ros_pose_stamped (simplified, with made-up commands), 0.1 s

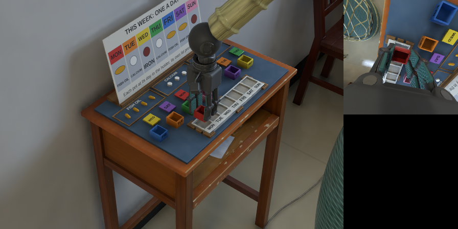R 590 31 874, 0 0 -100, 100 6 0, 39. Camera -178 977 1929, 51 -55 -66, -74 -68 -1
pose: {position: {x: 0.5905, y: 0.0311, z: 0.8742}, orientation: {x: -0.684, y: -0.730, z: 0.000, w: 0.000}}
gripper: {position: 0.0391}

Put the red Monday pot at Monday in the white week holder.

pose: {position: {x: 0.5896, y: 0.0309, z: 0.8660}, orientation: {x: -0.687, y: -0.727, z: 0.000, w: 0.000}}
gripper: {position: 0.0314}
